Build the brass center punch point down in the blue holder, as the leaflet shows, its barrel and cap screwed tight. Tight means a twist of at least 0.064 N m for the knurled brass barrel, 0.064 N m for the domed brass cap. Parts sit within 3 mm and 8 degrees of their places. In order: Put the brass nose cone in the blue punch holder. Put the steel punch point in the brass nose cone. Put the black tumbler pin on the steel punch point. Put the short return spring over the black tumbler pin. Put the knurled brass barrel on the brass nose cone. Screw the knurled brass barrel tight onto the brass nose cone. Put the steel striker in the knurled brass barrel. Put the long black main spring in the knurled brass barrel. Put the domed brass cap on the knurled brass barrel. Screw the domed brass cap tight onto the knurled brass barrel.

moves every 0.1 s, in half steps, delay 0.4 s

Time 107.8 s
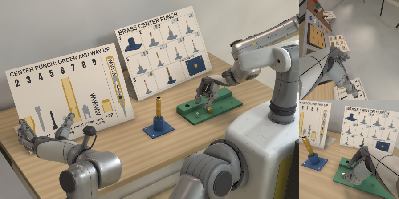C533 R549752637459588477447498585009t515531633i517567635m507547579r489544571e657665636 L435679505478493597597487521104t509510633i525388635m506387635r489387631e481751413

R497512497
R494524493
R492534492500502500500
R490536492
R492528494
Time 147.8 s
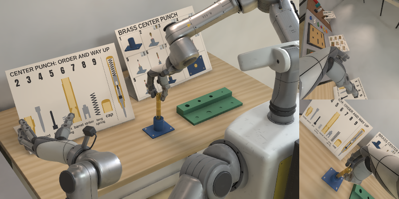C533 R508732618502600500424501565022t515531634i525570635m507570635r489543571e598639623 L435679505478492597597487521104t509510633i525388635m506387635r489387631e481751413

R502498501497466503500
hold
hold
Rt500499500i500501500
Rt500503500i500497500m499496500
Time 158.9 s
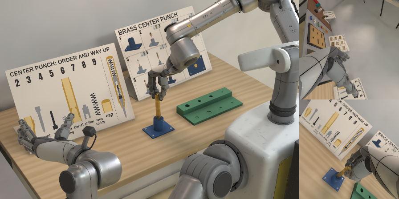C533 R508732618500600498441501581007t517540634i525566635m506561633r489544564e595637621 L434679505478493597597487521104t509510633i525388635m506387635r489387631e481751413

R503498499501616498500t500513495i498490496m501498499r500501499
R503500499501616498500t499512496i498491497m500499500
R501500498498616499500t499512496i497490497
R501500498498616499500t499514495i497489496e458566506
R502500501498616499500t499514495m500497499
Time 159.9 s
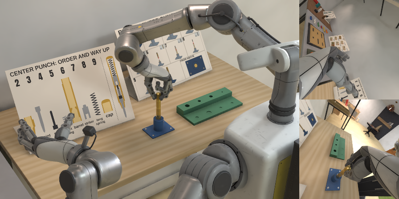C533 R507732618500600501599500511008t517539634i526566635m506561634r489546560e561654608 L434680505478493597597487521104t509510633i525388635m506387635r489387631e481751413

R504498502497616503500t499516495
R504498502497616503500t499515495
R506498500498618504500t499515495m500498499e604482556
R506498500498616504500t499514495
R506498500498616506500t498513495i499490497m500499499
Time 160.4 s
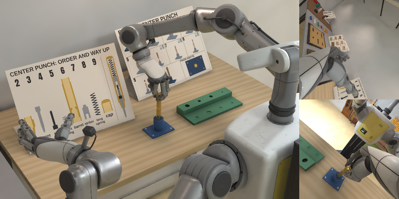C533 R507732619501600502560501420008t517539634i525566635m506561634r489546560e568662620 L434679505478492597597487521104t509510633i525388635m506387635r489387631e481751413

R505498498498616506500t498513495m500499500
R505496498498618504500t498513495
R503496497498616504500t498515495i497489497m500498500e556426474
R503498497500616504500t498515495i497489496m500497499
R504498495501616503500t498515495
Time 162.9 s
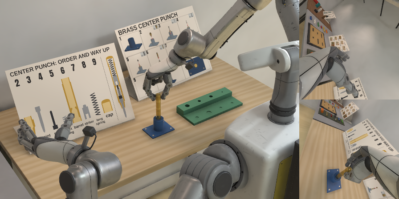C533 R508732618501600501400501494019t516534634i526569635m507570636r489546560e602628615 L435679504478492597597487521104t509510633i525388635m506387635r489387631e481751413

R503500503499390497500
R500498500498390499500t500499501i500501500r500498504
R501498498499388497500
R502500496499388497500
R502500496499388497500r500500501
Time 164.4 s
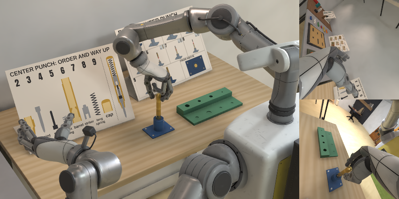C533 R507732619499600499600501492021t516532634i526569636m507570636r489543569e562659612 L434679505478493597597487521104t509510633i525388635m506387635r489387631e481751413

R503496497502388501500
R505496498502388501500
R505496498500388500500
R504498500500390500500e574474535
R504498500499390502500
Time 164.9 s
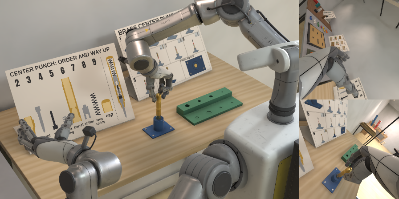C533 R507732618500600500561500579022t515531634i526569636m507570636r489543571e567645608 L435679505478492597597487521104t509510633i525388635m506387635r489387631e481751413

R505496498499388502500
R505498498499388502500e597518564
R504498500499390502500
R504498500499396502500
R504498502497410503500
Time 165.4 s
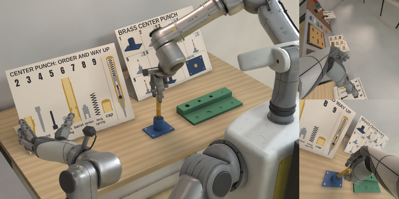C533 R507732618501600500466500594022t515531634i526569636m507570636r489543571e585637615 L434679505478492597597487521104t509510633i525388635m506387635r489387631e481751413

R504498502497432503500
R504498502498460504500
hold
hold
hold
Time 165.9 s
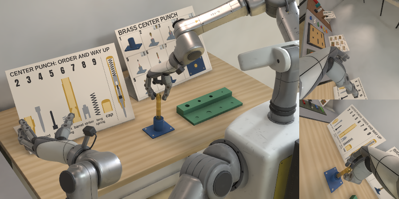C533 R508732618501600501406501533022t515531634i526569636m507570636r489543571e607647631 L435679505478493597597487521104t509510633i525388635m506387635r489387631e481751413

Rt500502500i500497500m500498500
Rt501505500i500494500m500494500
Ri500494500
R503498499500502500500t501505500i500495500m500494500e495494496
Rt500500499i499498500m500499500
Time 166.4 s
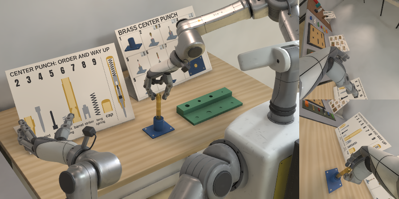C533 R508732618500600501402500522022t515531634i526569636m507570636r489543571e611652635 L434679504478492597597487521104t509510633i525388635m506387635r489387631e481751413

R503498499500504500500t501509497i499494498m500496498r500501499
R503500499500514500500t502516494i498491496m500493496r500500497
R503498499500526500500t502518494i498490496m500492496
R503498499500542500500t501518494i498490496r500500497
R502498496500556500500t502521492i497488495m499492496r500500497
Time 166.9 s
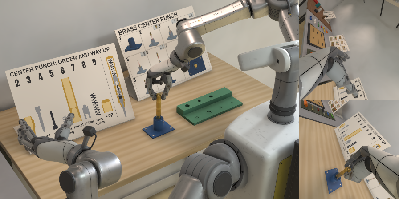C533 R508732618500600500403500523013t516534634i526564636m507563636r489543571e611651634 L434679505478492597597487521104t509510633i525388635m506387635r489387631e481751413

R502498496500564500500t502524491i497487495m499491495r500500497e444452453
R503498499502566501500t502526490i497487495m499489495r500501497
R503496499503564499500t502526489m500488494r500501497
R503496499503556499500t502526490r500501497
R503498499501536498500t502524491i497489496m500488494r500501497
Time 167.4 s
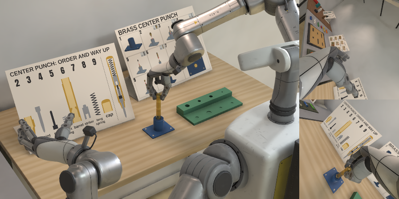C533 R508732618500600499416500554008t516537633i526562635m506562635r489543566e606644629 L435679505478492597597487521104t509510633i525388635m506387635r489387631e481751413

Rt501521492i498491497
Rt501520492i498493497m499489495r500501498
Rt501518493m499489495r500502499
Rt501517494i498494498m499490496
Rt500516495m499488495
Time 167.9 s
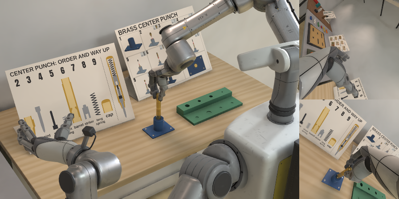C533 R508732618500600500447500585008t517538633i526560635m507564635r489545562e594637620 L434680505478493597597487521104t509510633i525388635m506387635r489387631e481751413

Rt500508498i499497499m499494498r500499500
Rt500501500i500500499m501500500
Rt500500499i500501500m501501500
Rt500500499i500501500
Rt500500499i500501500m500501499
Rt500499500i500501500
Rt499496500i500506500m500505500r500500501
Rt498490500i500512500m499509500r500498505
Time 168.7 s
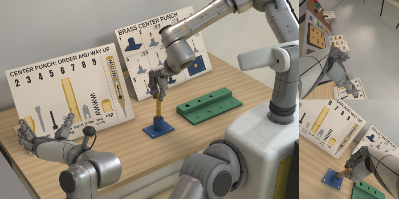C533 R508732618500600500447500585011t516537634i526561635m507566636r489546560e593637620 L434679505478493597597487521104t509510633i525388635m506387635r489387631e481751413

R502488501t498488501i499516500m499511500r500497507
R502472501t498488501i499514501m500510500r500498507
R509460499498500504500t498490500i500510500m500509500r500500506
R519456501497502507500t499494500
R539464505492504514500i500503500m500503500r500500503
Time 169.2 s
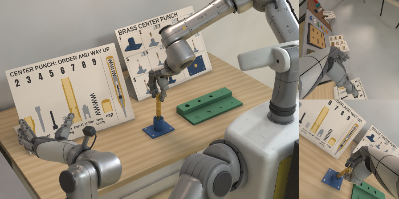C533 R508732618501600500448500585026t515530633i526570635m507573635r489545563e593637620 L434679505478493597597487521104t509510633i525388635m506387635r489387631e481751413

R560476508487506521500
R574486509484508528500e606500527
R576492510483508530500e611508525
R574498509483508530500e612520523
R572502508483508530500e613530521
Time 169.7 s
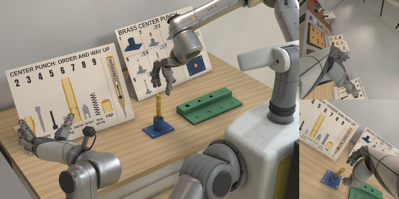C533 R512723618493600496449500586049t513518634i526583635m507584635r489543571e602634621 L434680504478492597597487521104t509510633i525388635m506387635r489387631e481751413

R569502507484508528500
R562502506488506523500
R552504504491504516500
R536502502494502510500
R523500503498502506500
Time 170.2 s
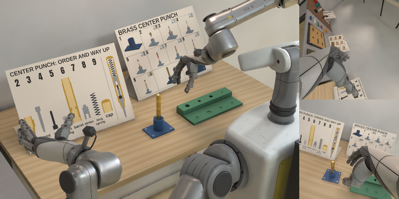C533 R530722620466593484456499590050t513518634i525584635m507584635r489543571e631637627 L434679505478492597597487521104t509510633i525388635m506387635r489387631e481751413

R513500501
hold
hold
R503498499
hold
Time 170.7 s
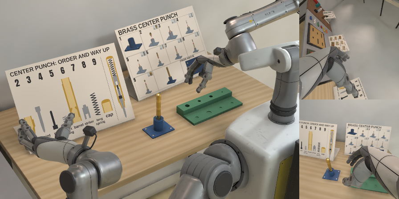C533 R539722622455587480458499591050t513518634i525584635m507584635r489543571e649644628 L435679505478492597597487521104t509510633i525388635m506387635r489387631e481751413

hold
hold
hold
hold
hold
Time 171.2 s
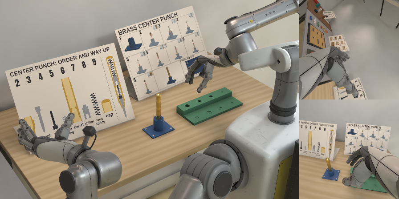C533 R540722621455587480458500591050t513518634i525584635m507584635r489543571e650644628 L435679505478493597597487521104t509510633i525388635m506387635r489387631e481751413

hold
hold
hold
hold
hold
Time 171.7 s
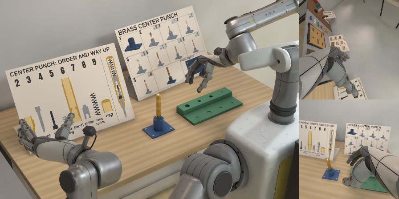C533 R540722621455587480458500591050t513518634i525584635m507584635r489543571e650644628 L435679505478493597597487521104t509510633i525388635m506387635r489387631e481751413

done
